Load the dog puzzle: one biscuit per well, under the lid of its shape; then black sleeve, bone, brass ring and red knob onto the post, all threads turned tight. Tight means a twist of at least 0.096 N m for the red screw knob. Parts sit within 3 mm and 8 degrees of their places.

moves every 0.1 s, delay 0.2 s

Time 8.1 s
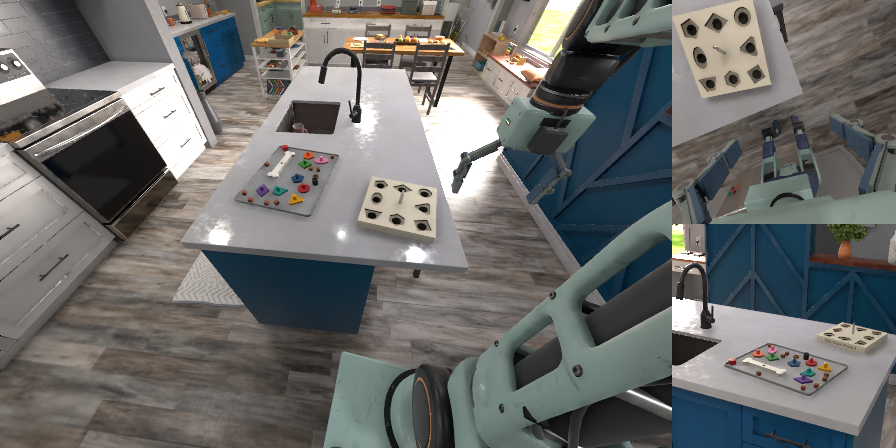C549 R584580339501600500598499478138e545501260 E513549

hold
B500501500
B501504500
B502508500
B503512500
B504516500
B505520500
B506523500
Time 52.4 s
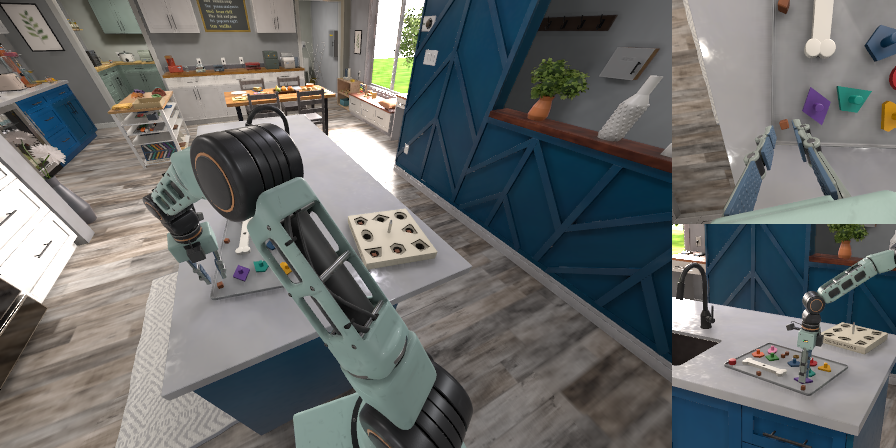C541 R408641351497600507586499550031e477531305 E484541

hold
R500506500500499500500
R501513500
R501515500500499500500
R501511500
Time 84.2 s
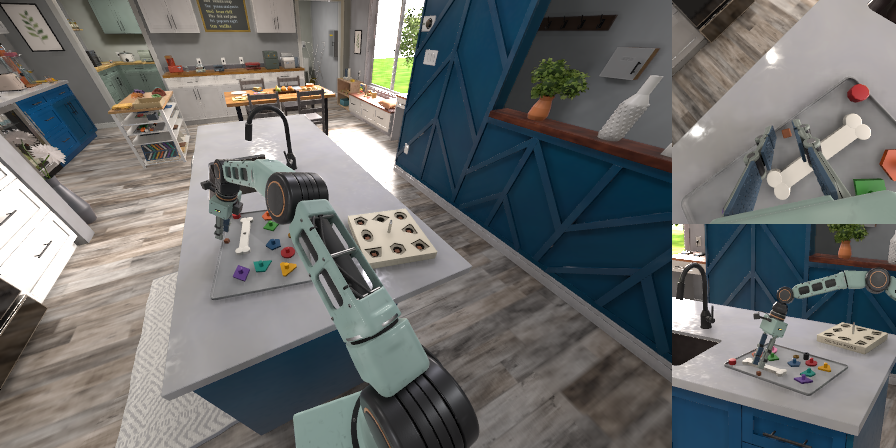C541 R395641401460591507515499599031e483559334 E484541

R500514500
R500513501500499500500
R500509500
R500506500
R500503500
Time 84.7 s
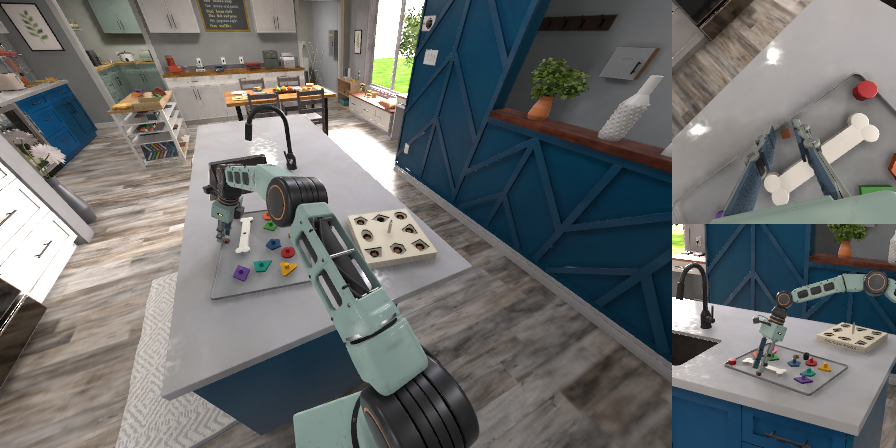C541 R395646401460591506514500599031e482562335 E484541

hold
hold
R500500500500500500483
hold
hold
hold
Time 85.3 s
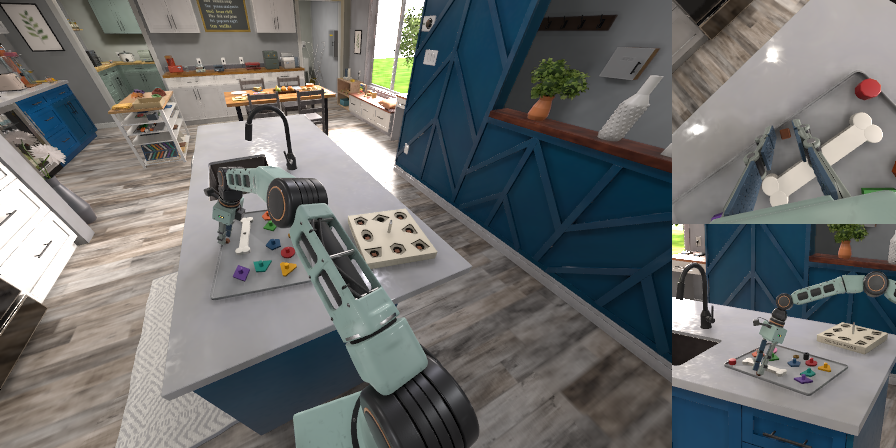C541 R395648401460591506514499599031e482562335 E484541

hold
hold
R502492500
R506484501500501500500
R517479503500505500500
R528479505500508500500
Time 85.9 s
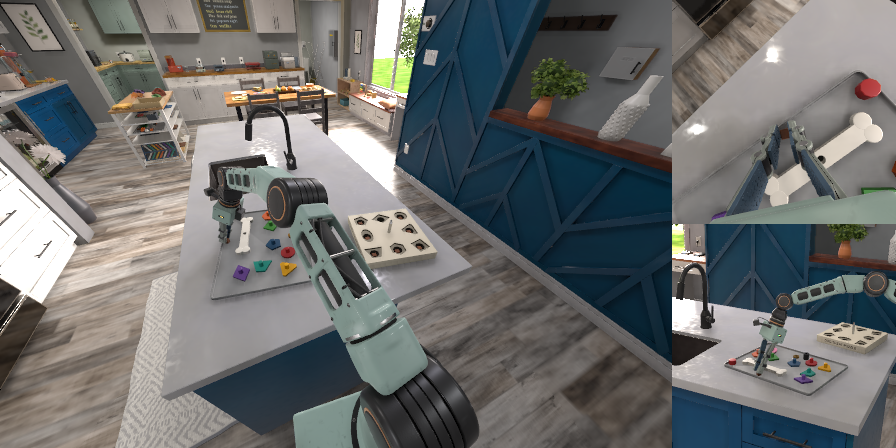C541 R396646401460591506514499599016e484560335 E484541

R541480507500510500500
R549484509499512500500
R552487509499512500500
R553489509500512500500
R554491509500512499500
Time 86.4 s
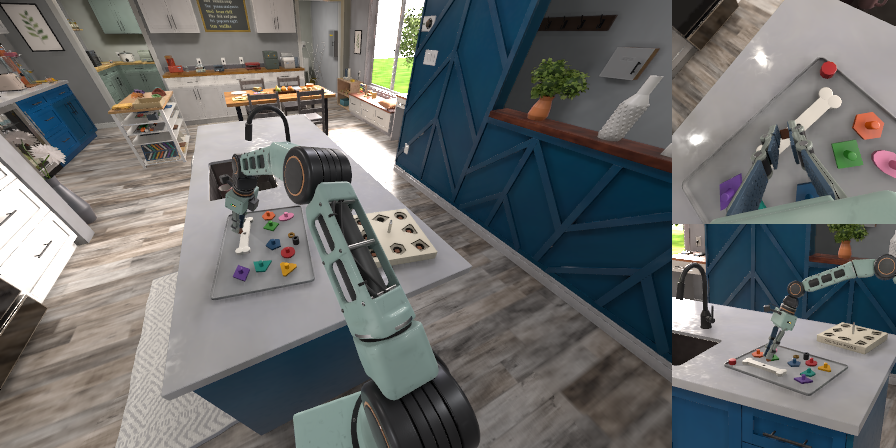C541 R413636404461591512529499596016e494545332 E484541

R554493510499512499500
R553495510499512500500
R555495510500512500500
R554495510500512499500
R554497510500512499500
